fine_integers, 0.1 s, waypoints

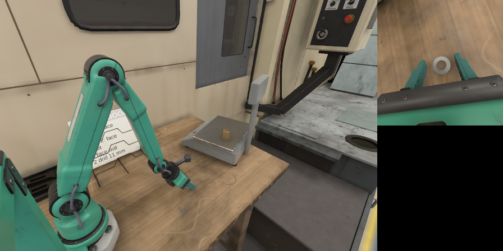R 393 -30 24, 61 -5 -79, -8 -100 0, 59. Camera 39 -451 613, 56 67 -49, 76 -65 0
39288,-3047,2447,29459,-1151,10109,5900

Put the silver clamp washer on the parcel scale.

39289,-3047,1647,29449,-1058,10094,5900
